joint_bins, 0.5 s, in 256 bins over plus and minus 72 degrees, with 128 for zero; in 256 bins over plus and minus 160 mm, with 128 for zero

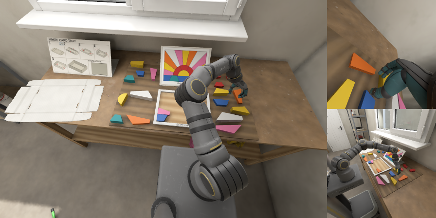R joints -31 72 -73 81 32 66 74, 504 -189 83, -5 2 -100, -29 -96 -1, 40, tips 13 13 105, 18 65 106, 3 65 105. Torso joints 476. Base. Camera 7 166 692, 51 5 -86, 10 -100 0

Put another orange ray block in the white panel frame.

140 129 136 123 134 107 105 125 128 128 128 128 128 128 128 128 128 128 128 128 128
